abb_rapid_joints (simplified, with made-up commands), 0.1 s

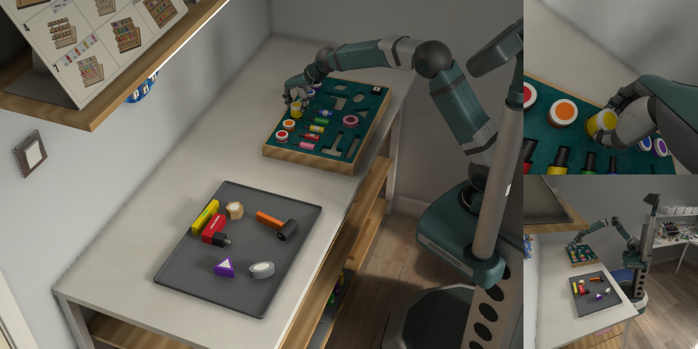R joints -9 32 84 27 1, 707 117 92, -1 0 -100, 99 15 -1, 33, tips 16 23 124, 21 70 126, 4 71 125. Torso joints 470. Base. Camera -615 1258 1338, 60 -45 -66, -63 -77 -6
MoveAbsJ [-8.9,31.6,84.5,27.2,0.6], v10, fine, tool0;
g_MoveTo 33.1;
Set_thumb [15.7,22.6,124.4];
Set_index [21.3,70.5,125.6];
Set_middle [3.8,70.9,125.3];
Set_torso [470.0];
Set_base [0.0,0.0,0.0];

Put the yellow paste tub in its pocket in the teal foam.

MoveAbsJ [-9.0,32.0,84.5,26.7,-0.5], v20, fine, tool0;
g_MoveTo 18.2;
Set_thumb [16.3,32.5,122.5];
Set_index [20.9,63.9,124.4];
Set_middle [4.0,67.2,124.3];
